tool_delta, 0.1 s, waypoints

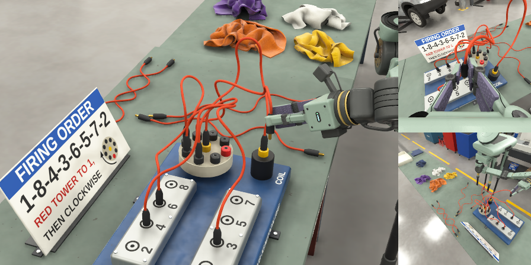R 156 592 911, -69 49 53, 67 15 73, 15. Base. Camera 911, 0 57 82, 100 0 0

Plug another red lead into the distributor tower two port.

R468530575498504496485 B500501500
